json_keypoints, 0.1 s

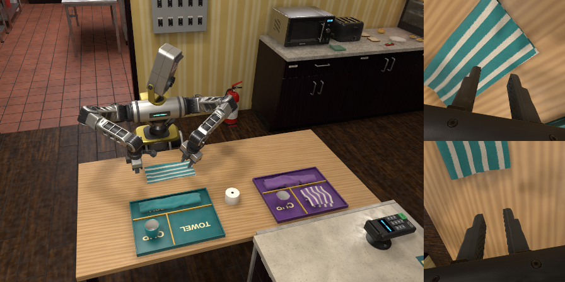R 433 -175 110, -31 0 -95, 95 1 -31, 24. L 422 77 85, -31 -18 -94, 77 54 -35, 36. Base. Camera 1707 -229 1178, -77 26 -58, 29 95 4
{"right": {"points": [469.5, -175.1, 223.7, 411.6, -175.1, 116.3, 453.5, -174.9, 102.7]}, "left": {"points": [458.9, 98.4, 197.6, 443.6, 91.9, 75.5, 400.7, 61.9, 95.3]}, "base": [0.0, 0.0, 0.000]}

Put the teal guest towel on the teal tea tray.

{"right": {"points": [457.4, -189.1, 232.5, 402.9, -189.2, 122.9, 449.3, -188.9, 110.4]}, "left": {"points": [444.5, 86.6, 198.2, 438.4, 86.6, 74.0, 392.7, 44.6, 93.2]}}
